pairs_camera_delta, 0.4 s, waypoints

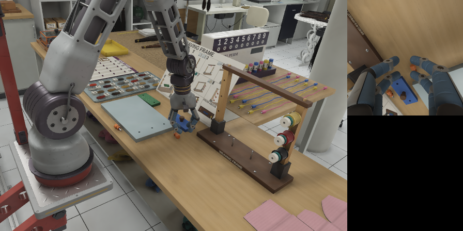R 40 44 1067, 6 87 50, -99 11 -8, 21, tips 18 -19 147, 18 18 147, -18 18 147, -18 -18 147. Base. Camera 648, 8 -86 -51

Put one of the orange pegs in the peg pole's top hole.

position x=-18 y=-6 z=+17 rotation rx=-3.9 ry=-21.0 rz=-5.1 grip=+1 thumb thumb_x=+0 thumb_y=+0 thumb_z=+0 index index_x=+0 index_y=+1 index_z=+0 middle middle_x=+0 middle_y=+0 middle_z=+0 ring ring_x=+0 ring_y=+0 ring_z=+0 | base forward=+0 left=+0 turn_left=+0.0
